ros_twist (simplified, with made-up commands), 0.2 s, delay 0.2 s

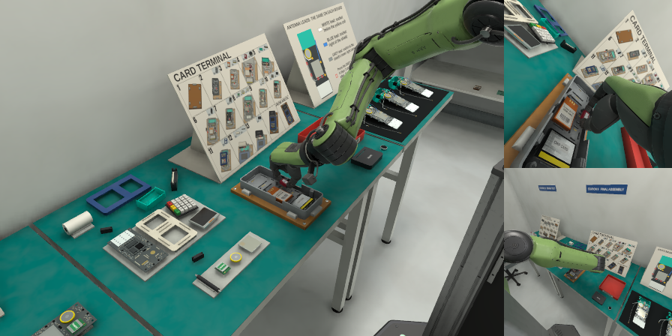R 217 -481 861, -21 -21 -95, 19 -97 17, 7, tips 15 31 124, 15 62 126, 7 44 65, -10 42 58. Base. Camera 787 66 1443, -53 -63 -57, -76 65 0

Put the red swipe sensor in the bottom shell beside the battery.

twist: {linear: {x: 0.001, y: -0.001, z: -0.008}, angular: {x: 0.00, y: 0.00, z: 0.00}}
gripper: {position: 0.000}
thumb: {thumb_x: 0.000, thumb_y: 0.000, thumb_z: 0.000}
index: {index_x: 0.000, index_y: 0.000, index_z: 0.000}
middle: {middle_x: 0.000, middle_y: 0.000, middle_z: 0.000}
ring: {ring_x: 0.000, ring_y: 0.000, ring_z: 0.000}
cmd_vel: {linear: {x: 0.000, y: 0.000}, angular: {z: 0.00}}
